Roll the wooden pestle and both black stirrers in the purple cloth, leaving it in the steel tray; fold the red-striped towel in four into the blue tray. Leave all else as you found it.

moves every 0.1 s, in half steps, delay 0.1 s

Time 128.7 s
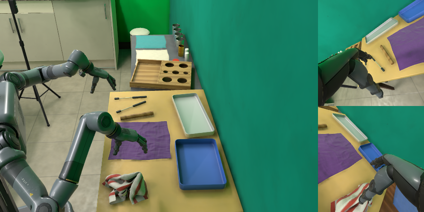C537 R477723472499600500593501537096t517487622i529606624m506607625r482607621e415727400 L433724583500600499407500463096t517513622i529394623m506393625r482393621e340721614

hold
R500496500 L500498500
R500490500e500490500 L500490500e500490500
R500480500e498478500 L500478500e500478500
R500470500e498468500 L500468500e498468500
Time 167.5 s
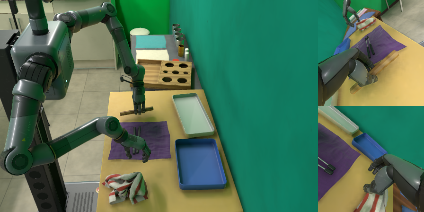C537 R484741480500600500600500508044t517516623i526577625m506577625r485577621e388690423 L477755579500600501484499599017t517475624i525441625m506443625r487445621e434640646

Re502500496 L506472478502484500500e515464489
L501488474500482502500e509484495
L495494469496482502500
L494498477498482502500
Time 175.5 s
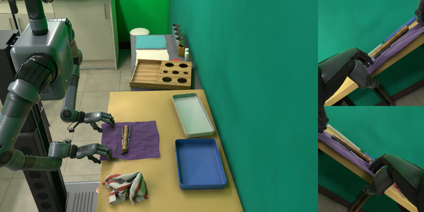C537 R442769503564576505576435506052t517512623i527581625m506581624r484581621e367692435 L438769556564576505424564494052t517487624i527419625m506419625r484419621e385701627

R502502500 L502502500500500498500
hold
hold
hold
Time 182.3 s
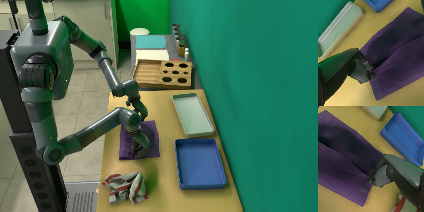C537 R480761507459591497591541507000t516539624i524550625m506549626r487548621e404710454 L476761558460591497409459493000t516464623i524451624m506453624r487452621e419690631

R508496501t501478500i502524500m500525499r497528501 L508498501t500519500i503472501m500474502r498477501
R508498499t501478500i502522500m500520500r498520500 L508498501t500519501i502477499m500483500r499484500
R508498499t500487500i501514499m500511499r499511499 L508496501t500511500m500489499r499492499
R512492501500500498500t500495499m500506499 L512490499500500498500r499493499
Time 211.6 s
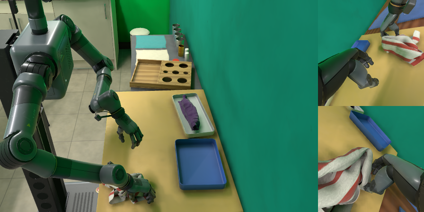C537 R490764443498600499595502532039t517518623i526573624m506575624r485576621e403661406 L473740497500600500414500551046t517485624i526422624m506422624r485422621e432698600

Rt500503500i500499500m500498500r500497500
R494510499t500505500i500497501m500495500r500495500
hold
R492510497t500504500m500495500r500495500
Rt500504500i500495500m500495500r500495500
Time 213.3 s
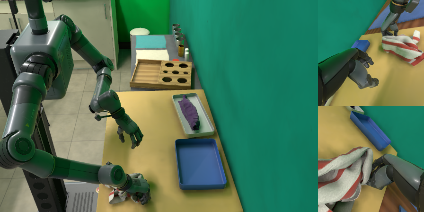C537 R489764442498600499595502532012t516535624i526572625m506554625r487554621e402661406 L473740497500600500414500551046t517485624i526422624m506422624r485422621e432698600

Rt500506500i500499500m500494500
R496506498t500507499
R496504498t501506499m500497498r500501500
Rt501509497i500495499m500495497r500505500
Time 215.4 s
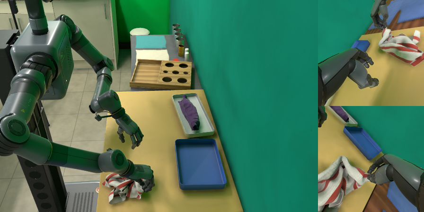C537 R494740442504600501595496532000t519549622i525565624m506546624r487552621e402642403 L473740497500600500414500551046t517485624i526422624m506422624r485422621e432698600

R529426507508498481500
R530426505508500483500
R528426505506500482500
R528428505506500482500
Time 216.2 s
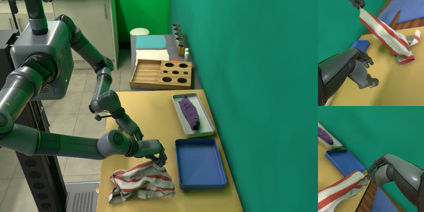C537 R508707444531594510589467532000t519549622i525565624m506546624r487552621e394637403 L473740497500600500414500551046t517485624i526422624m506422624r485422621e432698600

R518454502505500488500
R512470501503500492500
R506488501
hold
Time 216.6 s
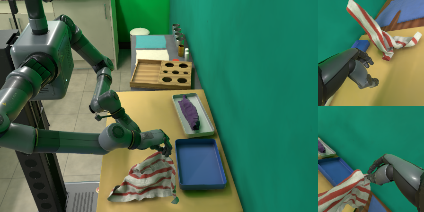C537 R512696445540591513585458531000t519549622i525565624m506546624r487552621e392638403 L473740497500600500414500551046t517485624i526422624m506422624r485422621e432698600

R500500500
hold
hold
hold
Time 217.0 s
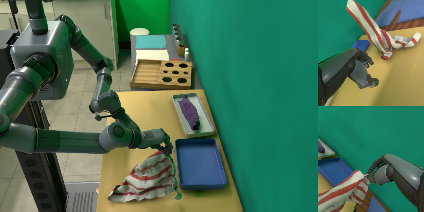C537 R513696445540591513585458530000t519549622i525565624m506546624r487552621e392638403 L473740497500600500414500551046t517485624i526422624m506422624r485422621e432698600

hold
hold
hold
hold
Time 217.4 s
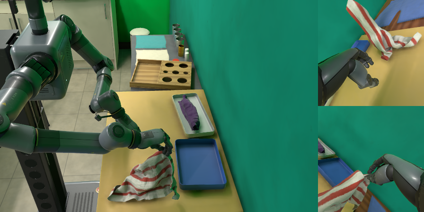C537 R513696445540591513585458530000t519549622i525565624m506546624r487552621e392638403 L473740497500600500414500551046t517485624i526422624m506422624r485422621e432698600

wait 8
R498492502
R498484502500500498500
R496472504502500498500
R494458503502500496500
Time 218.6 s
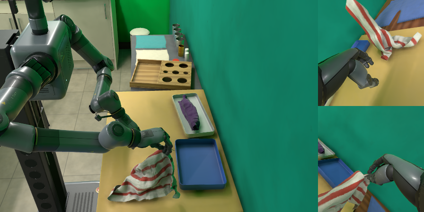C537 R512694445540590513585457530000t519549622i525565624m506546624r487552621e392637403 L473740497500600500414500551046t517485624i526422624m506422624r485422621e432698600

R492448503500500496500
R492440503502500496500
R493438505503500494500
R496440504503500494500e476498504
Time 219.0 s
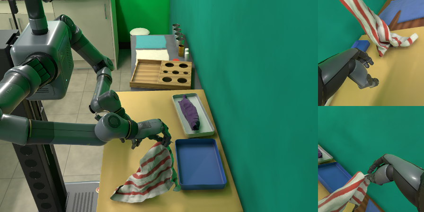C537 R511683445543589515584455529000t519549622i525565624m506546624r487552621e388630404 L473740497500600500414500551046t517485624i526422624m506422624r485422621e432698600

R494440503503500494500e474514503
R489440505501500494500e474510503
R490440503500500496500e480504504
R492438503502500496500e482510502
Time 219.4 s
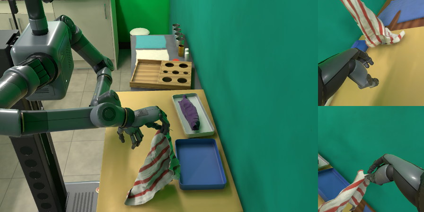C537 R510670446547587516582450529000t519549622i525565624m506546624r487552621e383630404 L473740497500600500414500551046t517485624i526422624m506422624r485422621e432698600

R492442503502502496500e482518500
R494450503502502496500e490516501
R496466502500500496500e492518499
R498478502e498514500
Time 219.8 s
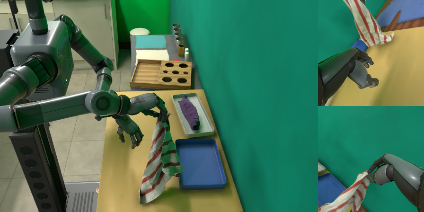C537 R508658447549585517581448528000t519549622i525565624m506546624r487552621e379633405 L473740497500600500414500551046t517485624i526422624m506422624r485422621e432698600

R500488500e502506500
R500496500e500504500 Le504496502
hold
hold
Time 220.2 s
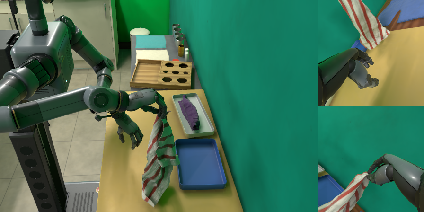C537 R508655447550585517580447528000t519549622i525565624m506546624r487552621e379635405 L473740497500600500414500551046t517485624i526422624m506422624r485422621e433698600

hold
hold
hold
hold
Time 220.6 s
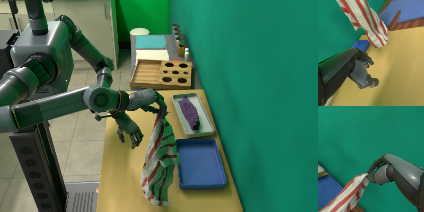C537 R507654447550585517580447528000t519549622i525565624m506546624r487552621e379635405 L473740497500600500414500551046t517485624i526422624m506422624r485422621e433698600

hold
hold
hold
hold
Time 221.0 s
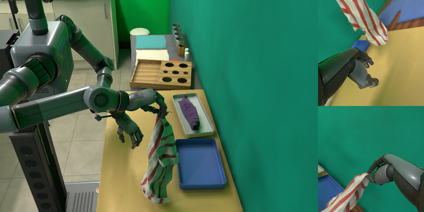C537 R508655447550585517580447528000t519549622i525565624m506546624r487552621e379635405 L473740497500600500414500551046t517485624i526422624m506422624r485422621e433698600

hold
hold
hold
hold
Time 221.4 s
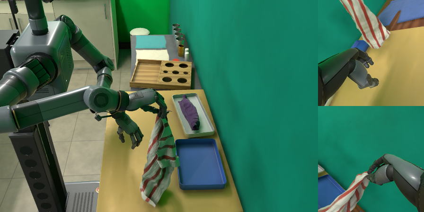C537 R508655447550585517580447528000t519549622i525565624m506546624r487552621e379635405 L473740497500600500414500551046t517485624i526422624m506422624r485422621e433698600

hold
hold
hold
hold
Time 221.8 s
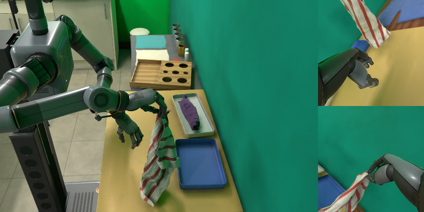C537 R508655447550585517580447528000t519549622i525565624m506546624r487552621e379635405 L473740497500600500414500551046t517485624i526422624m506422624r485422621e433698600

hold
hold
hold
hold
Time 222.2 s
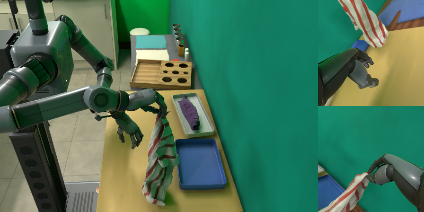C537 R508655447550585517580447528000t519549622i525565624m506546624r487552621e379635405 L473740497500600500414500551046t517485624i526422624m506422624r485422621e433698600

hold
hold
hold
hold
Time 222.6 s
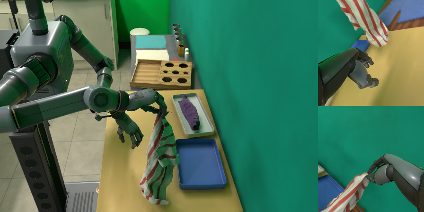C537 R508655447550585517580447528000t519549622i525565624m506546624r487552621e379635405 L473740497500600500414500551046t517485624i526422624m506422624r485422621e433698600

hold
hold
hold
hold
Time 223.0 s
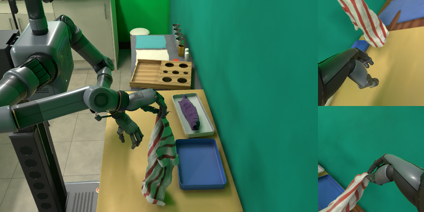C537 R508655447550585517580447528000t519549622i525565624m506546624r487552621e379635405 L473740497500600500414500551046t517485624i526422624m506422624r485422621e433698600

hold
hold
hold
hold
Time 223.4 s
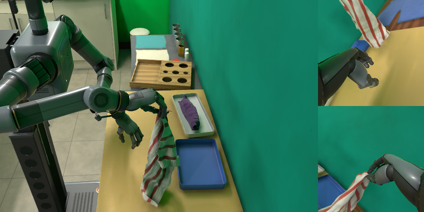C537 R508655447550585517580447528000t519549622i525565624m506546624r487552621e379635405 L473740497500600500414500551046t517485624i526422624m506422624r485422621e433698600

hold
hold
hold
hold
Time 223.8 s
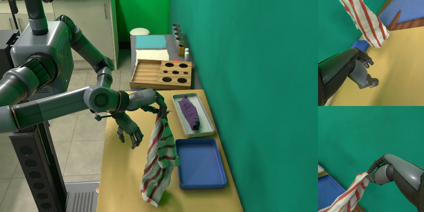C537 R508655447550585517580447528000t519549622i525565624m506546624r487552621e379635405 L473740497500600500414500551046t517485624i526422624m506422624r485422621e433698600

hold
hold
hold
hold
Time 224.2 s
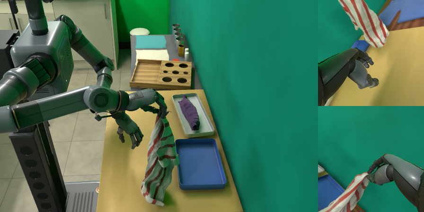C537 R508655447550585517580447528000t519549622i525565624m506546624r487552621e379635405 L473740497500600500414500551046t517485624i526422624m506422624r485422621e433698600

hold
hold
R500500502502498500500 L509502509496500504500t500503500i500497500m500497500r500497500
R500500504502496500500e500510498 L522504520489500507500t500507500i501493500m500493500r499493500
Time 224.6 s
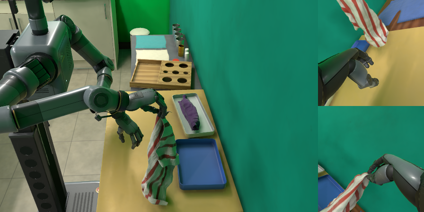C537 R508655447550585517580447528000t519549622i525565624m506546624r487552621e379635405 L473740497500600500414500551046t517485624i526422624m506422624r485422621e433698600

R499500510500492500500e504512498 L541506538481502510500
R500500516500490500500e504508496 L552508549474502516500
R500498520500486500500e508512497 L559510556470502517500
R500500520500482500500e515518495 L563512556468502517500
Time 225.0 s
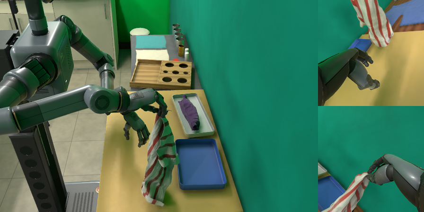C537 R507655449549585521578447532000t519549622i525565624m506546624r487552621e380637404 L481741504491599488415499552059t517491624i527416624m506415624r484415621e431696609

R500502524500478500500e520526496 L561512556468502517500
R499502528500474500500e530528497 L561510554470502517500
R499502534500468502500 L559510552470502517500
R498502540500464500500 L557510552472502517500
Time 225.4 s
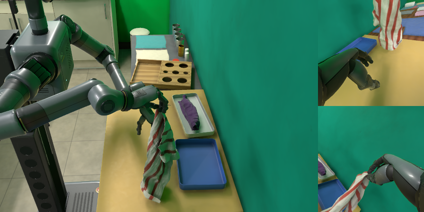C537 R507655455545584529572446545000t519549622i525565624m506546624r487552621e385642404 L494744515477591466416500554060t517491624i527415624m506415624r484415621e432689620

R500502546500460500500 L546508541479500514500
R499502550500458500500 L528504525485500509500
R497502550498458500500 L511502511
R497502550500458500500e560488500 L502500504498500502500
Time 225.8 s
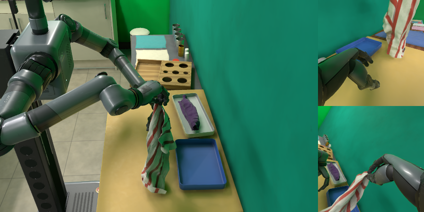C537 R507656465535584541555446564000t519549622i525565624m506546624r487552621e395645403 L503746524468581451417500555060t517491624i527415624m506415624r484415621e437682623

R498502546500460500500 L498500500
R500500542500464500500e558500504
R500500538500466500500e560518508
R501500534500470500500
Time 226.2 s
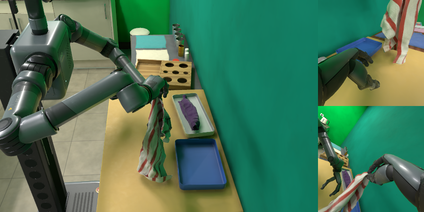C537 R506656476521585549533447578000t519549622i525565624m506546624r487552621e408643403 L504746524468581451417500555060t517491624i527415624m506415624r484415621e437683623

R499500530500476500500
R498500524500480500500
R498498520502484500500
R500500516500488500500
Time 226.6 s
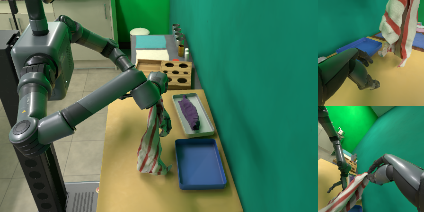C537 R505656483511585552517447583000t519549622i525565624m506546624r487552621e419646405 L504746524468581451417500555060t517491624i527415624m506415624r484415621e437683624

R501500510500492500500
R499500506
hold
R498500502500500500500
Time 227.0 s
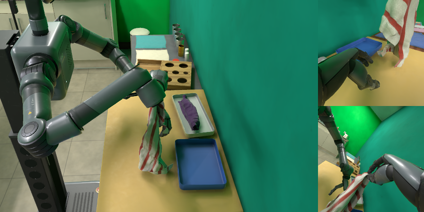C537 R505656485508584553511446584000t519549622i525565624m506546624r487552621e423648406 L504746524468581451417500555060t517491624i527415624m506415624r484415621e437683624

hold
hold
hold
hold
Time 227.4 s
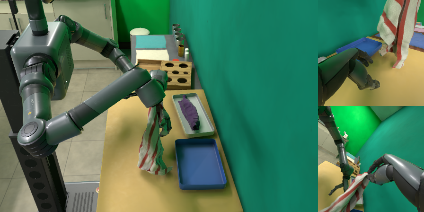C537 R505656486508584553511447584000t519549622i525565624m506546624r487552621e423648407 L504746524468581451417500555060t517491624i527415624m506415624r484415621e437683624

hold
hold
hold
hold
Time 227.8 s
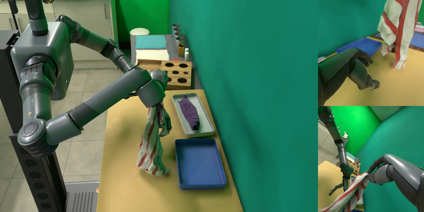C537 R505656486508584553511446584000t519549622i525565624m506546624r487552621e423648407 L504746524468581451417500555060t517491624i527415624m506415624r484415621e437683624

hold
hold
hold
hold
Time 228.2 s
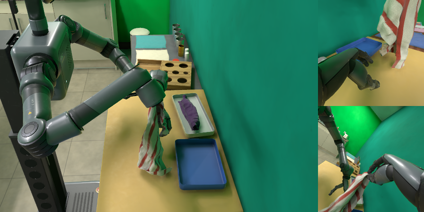C537 R505656486508584553511446584000t519549622i525565624m506546624r487552621e423648407 L504746524468581451417500555060t517491624i527415624m506415624r484415621e437683624

hold
hold
hold
hold
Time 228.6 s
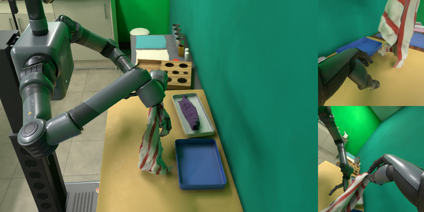C537 R505656486508584553511447584000t519549622i525565624m506546624r487552621e423648407 L504746524468581451417500555060t517491624i527415624m506415624r484415621e437683624

hold
hold
hold
hold
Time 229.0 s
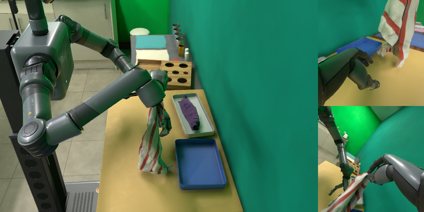C537 R505656486508584553511447584000t519549622i525565624m506546624r487552621e423648407 L504746524468581451417500555060t517491624i527415624m506415624r484415621e437683624

hold
hold
hold
hold
hold
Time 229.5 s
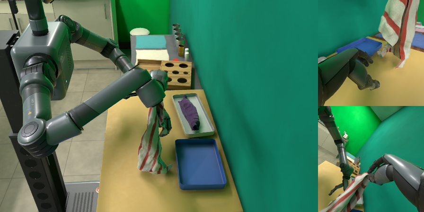C537 R505656486508584553511446584000t519549622i525565624m506546624r487552621e423648407 L504746524468581451417500555060t517491624i527415624m506415624r484415621e437683624

hold
hold
hold
hold
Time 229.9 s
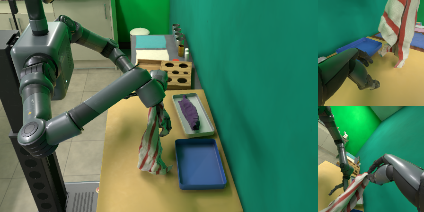C537 R505656486508584553511446584000t519549622i525565624m506546624r487552621e423648407 L504746524468581451417500555060t517491624i527415624m506415624r484415621e437683624

hold
hold
hold
hold
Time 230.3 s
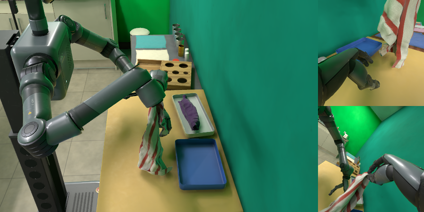C537 R505656486508584553511446584000t519549622i525565624m506546624r487552621e423648407 L504746524468581451417500555060t517491624i527415624m506415624r484415621e437683624

hold
hold
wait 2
L495502487497500494500t500495500i500504500m500503500r500503500
L491508473491500485500t500494500i499505500m500505500r500505500
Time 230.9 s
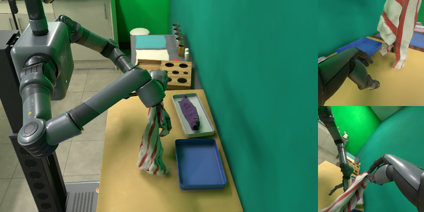C537 R505656486508584553511446584000t519549622i525565624m506546624r487552621e423648407 L504746524468581451417500555060t517491624i527415624m506415624r484415621e437683624

L483516452484500474500t500494500i499505500
L476520437479500468500i500504500m500505500r500505500
L470518433479500470500t500495500m500501500
L472514439484500476500t500499500m500502500r500502500
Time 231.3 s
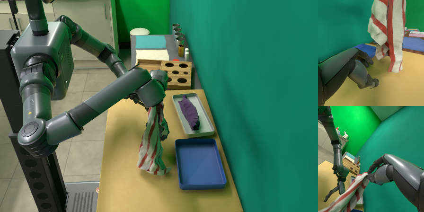C537 R505656486507585553511447584000t519549622i525565624m506546624r487552621e423648407 L501748514481579442419521554049t517485624i527420625m506420624r484420621e432691620

L471512447491500485500t500496500i500503500
L471510451t500501500i500501500
L474506459
L481502472i500499500
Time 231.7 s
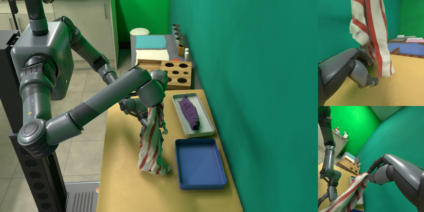C537 R505656486508585553511447584000t519549622i525565624m506546624r487552621e423648407 L494751501490576436422534553044t517482624i526423625m506422624r485422621e424701611

L489502485
hold
L500500500
hold
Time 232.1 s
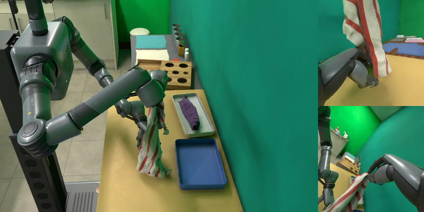C537 R505656485508584553511446584000t519549622i525565624m506546624r487552621e423648407 L492751497490576436422534552046t517484624i526422625m506422624r485422621e421703608

hold
hold
Lt500498500i500501500m500501500r500502500
Lt500495500i500505500m500505500r500505500
